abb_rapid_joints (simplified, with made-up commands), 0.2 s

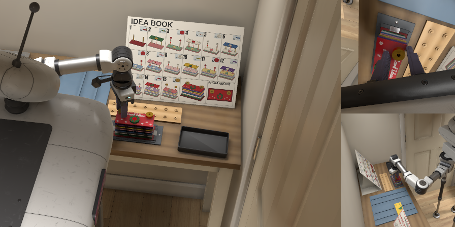R joints -34 91 79 113 85 99 163, 658 -172 89, 0 0 -100, 88 47 0, 32. Torso joints 554. Base. Camera -738 -356 1434, 72 1 -69, 8 -99 7
MoveAbsJ [-33.7,91.3,79.2,112.6,84.7,99.2,162.5], v10, fine, tool0;
g_MoveTo 32.3;
Set_torso [554.4];
Set_base [0.0,0.0,0.0];

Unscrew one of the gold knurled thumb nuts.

MoveAbsJ [-33.8,91.3,79.2,112.7,84.7,99.2,162.4], v10, fine, tool0;
g_MoveTo 9.3;
Set_base [-0.1,0.1,0.0];
